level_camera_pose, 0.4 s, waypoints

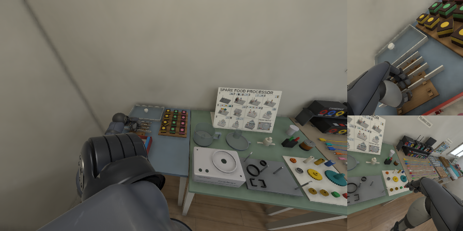R 489 308 78, 0 100 0, 81 0 59, 96, tips 15 -12 123, 21 106 124, 4 106 125, -13 107 122, -28 104 102. L -264 628 565, 0 100 1, -15 1 -99, 14, tips 15 -32 124, 23 -61 125, 6 -61 124, -10 -40 66, -21 -39 59. Base. Head 54 41. Camera 660, 0 66 75, 100 0 0
R622577270500600500581500559096t500500500i500500500m500500500r500500500l500500500 L434657391500600501485501401014t500500500i500500500m500500500r500500500l500500500 B500500500 E500500

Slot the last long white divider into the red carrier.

L434658391500600500485500401005t500496500i500505500m500503501
